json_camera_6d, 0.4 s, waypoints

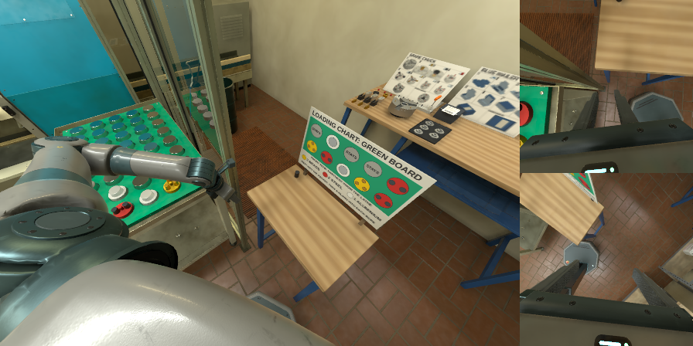R 444 160 228, 0 64 77, 91 33 -27, 128. L -113 102 760, 23 41 88, 74 52 -43, 38. Base. Head 25 50. Camera 762, 0 -64 -77
{"right": {"position": [0.444, 0.160, 0.228], "rotation": [0.423, -0.695, 0.581, 0.906, 0.325, -0.271], "gripper": 0.128}, "left": {"position": [-0.113, 0.102, 0.760], "rotation": [0.631, -0.753, 0.186, 0.741, 0.516, -0.429], "gripper": 0.038}, "base": [0.000, 0.000, 0.000], "head": [0.437, 0.871]}

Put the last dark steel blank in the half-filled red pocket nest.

{"right": {"position": [0.445, 0.160, 0.228], "rotation": [0.423, -0.695, 0.581, 0.906, 0.326, -0.270], "gripper": 0.128}, "left": {"position": [0.009, 0.096, 0.764], "rotation": [0.591, -0.788, 0.171, 0.770, 0.489, -0.411], "gripper": 0.038}, "base": [0.000, 0.000, 0.000], "head": [0.437, 0.872]}
